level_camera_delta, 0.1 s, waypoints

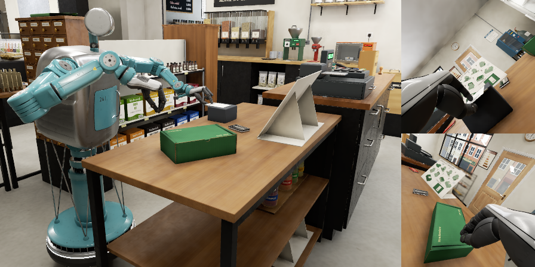R -149 246 1087, 24 95 20, 97 -20 -16, 0, tips 15 41 124, 21 51 126, 4 49 125. L 51 345 1654, 61 67 -43, -55 74 38, 2, tips 15 -34 124, 16 -58 126, 6 -43 75. Base. Camera 425, 0 30 95, 100 0 0

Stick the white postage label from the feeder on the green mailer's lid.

R498504452475480487500t500504499i499497499m500499500 L500494500500500500498t500494500i501502499m499500500 B500500500
